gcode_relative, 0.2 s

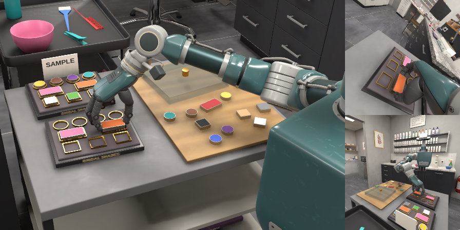R 643 -15 42, -1 0 -100, 37 93 0, 51, tips 16 14 124, 24 80 125, 6 80 125, -10 43 56, -22 42 51. Camera -156 518 734, 60 -55 -57, -66 -75 4

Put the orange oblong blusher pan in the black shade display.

G91 G1 X-0.6 Y-0.1 Z-1.1 A0.0 B0.0 C0.0 S36.2
